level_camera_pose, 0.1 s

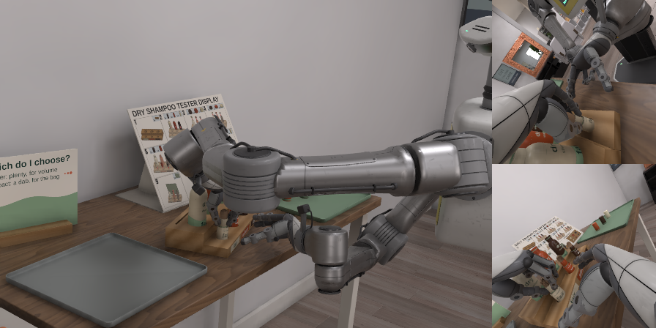R 60 596 1469, -92 28 26, 27 0 96, 104, tips 9 -10 133, 26 112 135, 7 111 136, -11 44 71. L -12 583 1487, -4 96 29, -90 9 -42, 10, tips 16 -37 134, 26 -62 135, 7 -65 135, -11 -46 60. Base. Camera 1497, 2 28 96, 100 -7 0
R515649617408528526527500596104t500500500i500500500m500500500r500500500 L497646622496596529410509458010t500500500i500500500m500500500r500500500 B500500500

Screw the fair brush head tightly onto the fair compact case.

R515649617408528526527500596089t502510501i500492501m500489500 L497646622496596529410509458000t500501500i500499500m499500500
